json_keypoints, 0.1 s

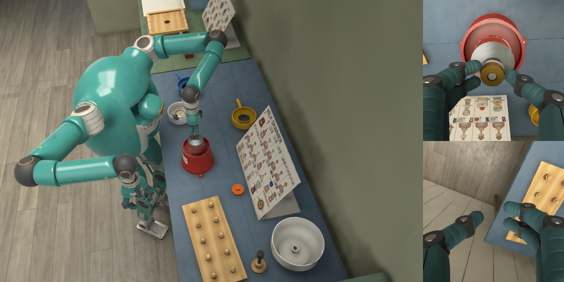R 332 -417 322, -1 1 -100, 50 87 0, 24, tips 0 -21 145, 12 20 146, -12 20 146. L 332 31 215, 0 0 -100, -48 88 0, 30, tips 0 23 145, 12 -23 146, -12 -24 147. Base. Camera 862 -899 1470, -27 57 -78, 92 39 -4
{"right": {"points": [332.5, -417.7, 441.9, 320.5, -435.8, 321.8, 342.5, -397.8, 321.9], "thumb": [0.0, -21.1, 145.0], "index": [11.5, 20.1, 146.1], "middle": [-11.5, 19.7, 146.1]}, "left": {"points": [332.8, 32.0, 335.1, 320.5, 53.3, 215.0, 344.2, 9.6, 215.1], "thumb": [0.0, 23.5, 145.5], "index": [11.5, -22.8, 146.5], "middle": [-11.5, -23.8, 146.8]}, "base": [0.0, 0.0, 0.000]}

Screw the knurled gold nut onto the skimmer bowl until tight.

{"right": {"points": [332.1, -417.7, 442.3, 320.2, -435.8, 322.3, 342.3, -397.6, 322.4], "thumb": [0.0, -21.6, 145.1], "index": [11.5, 20.0, 146.1], "middle": [-11.5, 20.1, 146.0]}, "left": {"points": [331.7, 31.7, 335.1, 310.9, 46.0, 215.0, 352.0, 16.1, 215.1], "thumb": [0.0, 24.5, 145.5], "index": [11.5, -23.2, 146.4], "middle": [-11.5, -24.2, 146.8]}}
